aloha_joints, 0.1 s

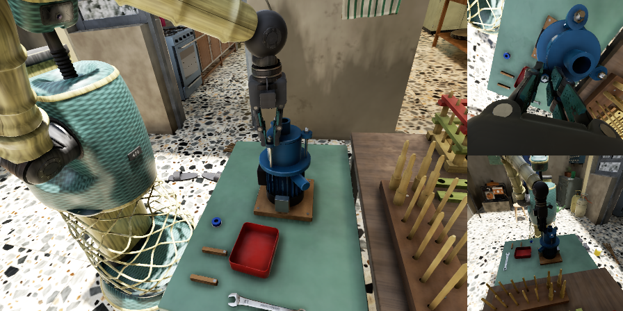R joints 152 4 33 97 -20 -62 109, 695 26 266, -1 0 -100, 94 34 -1, 18. Torso joints 444. Camera 891 -493 597, -42 71 -57, 89 43 -13
[2.644, 0.069, 0.578, 1.695, -0.356, -1.084, 1.895, 0.16, 0.444]

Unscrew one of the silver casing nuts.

[2.679, 0.014, 0.512, 1.694, -0.260, -1.063, 2.111, 0.00, 0.444]
